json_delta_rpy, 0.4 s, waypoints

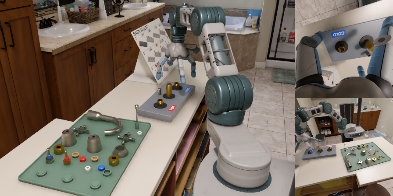R 395 -545 103, 0 0 -100, 88 48 0, 147, tips 0 -82 158, 124 0 138, 0 84 158, -124 0 138. Base. Camera 83 696 589, 31 -85 -43, -94 -34 -1

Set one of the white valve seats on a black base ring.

{"arm": {"position": {"x": 15.5, "y": 85.6, "z": 19.0}, "rotation": {"roll": 0.0, "pitch": 0.1, "yaw": 2.2}, "grip": 0.73, "thumb": {"thumb_x": 0.0, "thumb_y": 16.6, "thumb_z": -0.7}, "index": {"index_x": -0.5, "index_y": 0.0, "index_z": 0.4}, "middle": {"middle_x": 0.0, "middle_y": -16.3, "middle_z": -0.7}, "ring": {"ring_x": -0.7, "ring_y": 0.0, "ring_z": 0.1}}}
